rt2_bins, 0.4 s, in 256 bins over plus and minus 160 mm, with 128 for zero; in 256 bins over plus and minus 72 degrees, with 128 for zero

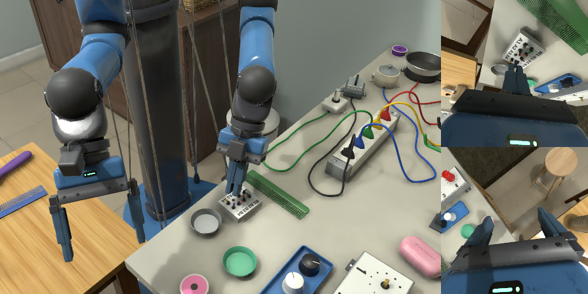R 421 -414 981, 55 -23 -80, -35 -94 3, 94. L 378 -116 861, 18 -38 -91, 90 43 0, 5. Camera 800 -508 1479, -58 48 -66, 64 77 1

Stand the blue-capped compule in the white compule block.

0 128 128 128 128 128 128 0 128 128 126 128 128 128 238
